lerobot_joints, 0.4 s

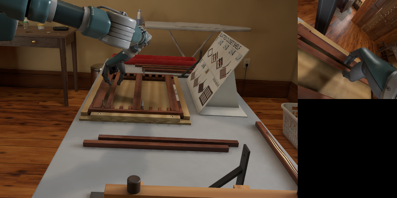R joints 73 1 -93 61 113 -85 -103, 453 136 65, 0 0 -100, -93 37 0, 22, tips 15 29 124, 23 64 125, 8 69 126, -10 43 56, -22 42 51. Torso joints 734. Base. Camera 165 -991 464, 34 86 -38, 93 -35 5
{"j1.pos": 72.6, "j2.pos": 1.5, "j3.pos": -93.4, "j4.pos": 60.5, "j5.pos": 113.4, "j6.pos": -84.7, "j7.pos": -102.8, "grip.pos": 23, "thumb_x.pos": 14.8, "thumb_y.pos": 29.3, "thumb_z.pos": 124.0, "index_x.pos": 23.1, "index_y.pos": 63.8, "index_z.pos": 124.6, "middle_x.pos": 7.8, "middle_y.pos": 68.6, "middle_z.pos": 125.9, "ring_x.pos": -10.1, "ring_y.pos": 42.7, "ring_z.pos": 55.8, "little_x.pos": -22.0, "little_y.pos": 42.1, "little_z.pos": 50.7, "t1.pos": 734.2, "forward.pos": 0.0, "left.pos": 0.0, "turn_left.pos": 0.0}

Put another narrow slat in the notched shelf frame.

{"j1.pos": 73.4, "j2.pos": 26.5, "j3.pos": -92.7, "j4.pos": 83.3, "j5.pos": 114.2, "j6.pos": -72.7, "j7.pos": -86.6, "grip.pos": 25, "thumb_x.pos": 14.8, "thumb_y.pos": 27.9, "thumb_z.pos": 124.0, "index_x.pos": 23.2, "index_y.pos": 66.2, "index_z.pos": 125.1, "middle_x.pos": 6.6, "middle_y.pos": 66.7, "middle_z.pos": 124.8, "ring_x.pos": -10.0, "ring_y.pos": 40.2, "ring_z.pos": 61.8, "little_x.pos": -21.3, "little_y.pos": 39.3, "little_z.pos": 56.7, "t1.pos": 734.6, "forward.pos": -0.2, "left.pos": -0.2, "turn_left.pos": 0.0}
